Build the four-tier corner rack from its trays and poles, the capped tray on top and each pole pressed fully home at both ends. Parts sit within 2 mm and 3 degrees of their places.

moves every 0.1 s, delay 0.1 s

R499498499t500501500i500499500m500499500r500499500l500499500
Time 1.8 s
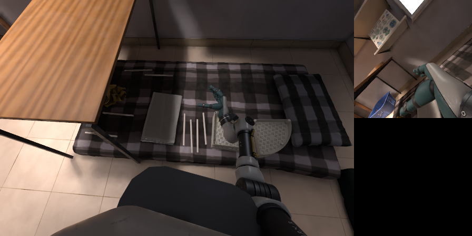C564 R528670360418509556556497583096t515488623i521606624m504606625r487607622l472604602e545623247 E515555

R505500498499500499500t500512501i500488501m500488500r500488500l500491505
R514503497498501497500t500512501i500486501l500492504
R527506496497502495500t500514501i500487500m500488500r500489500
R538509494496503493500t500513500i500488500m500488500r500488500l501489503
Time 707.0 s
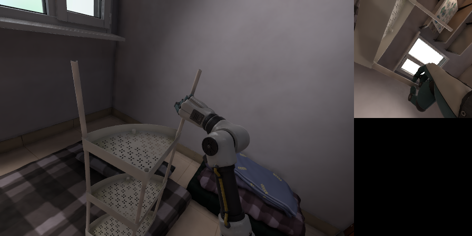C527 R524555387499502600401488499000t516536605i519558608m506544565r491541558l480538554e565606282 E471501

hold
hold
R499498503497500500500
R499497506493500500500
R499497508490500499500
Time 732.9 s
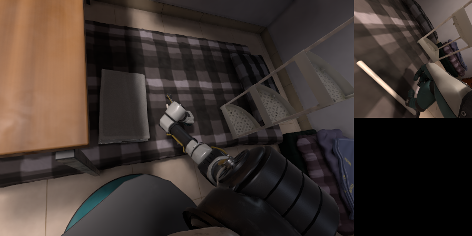C560 R585707328506599488593499536014t517526606i517568608m506543575r490540566l478539559e576617258 E453547

R489516498509507504500
R490511497507504504500
R495505498504502502500
hold
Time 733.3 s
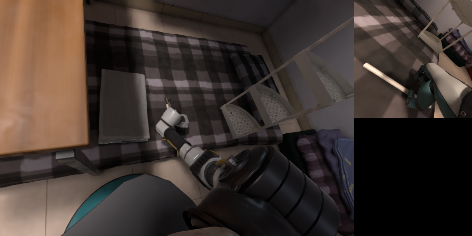C560 R580714328500600500596500528014t517526606i517568608m506543575r490540566l478539559e571619257 E453547

hold
hold
R500508499
R500519499
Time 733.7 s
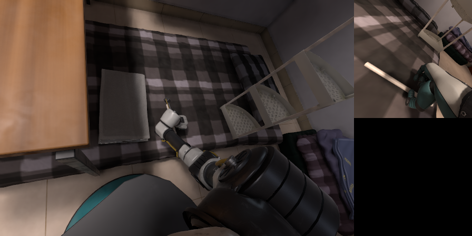C560 R580714328500600500596500528014t517526606i517568608m506543575r490540566l478539559e570619257 E453547

R499522498
R499518499
R500513499
R500510500
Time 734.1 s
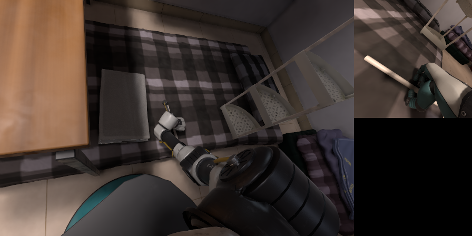C560 R580723328500600500596500528014t517526606i517568608m506543575r490540566l478539559e561620262 E453547

R500505499
hold
hold
Rt500504501i500496501
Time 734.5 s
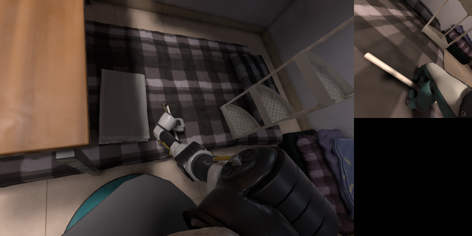C560 R580725328500600500596500528014t517526606i517567607m506543575r490540566l478539559e560620264 E453547

hold
hold
Rt501503500i501496501
Ri501496501
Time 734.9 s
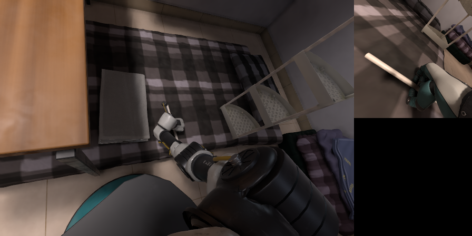C560 R580725329500600500596500528009t517529606i518563607m506543575r490540566l478539559e560620264 E453547

Rt500503500i500496501
Rt500503500i500496500
Rt500503500i500496500
Rt500503500i500496501
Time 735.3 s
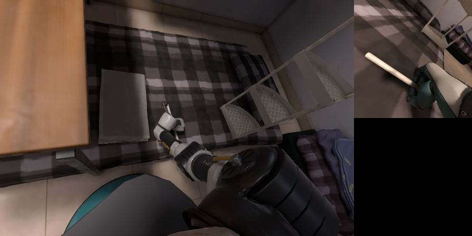C560 R580725328501600500596499528003t517533606i518560607m506543575r490540566l478539559e560620264 E453547

Rt500501499i500498499m500500499
Rt502509495i502491495m500500497r500500498l501500498
Rt502516491i503485491r500500497
Rt502517491i503484491m500500497r500500497l501500497
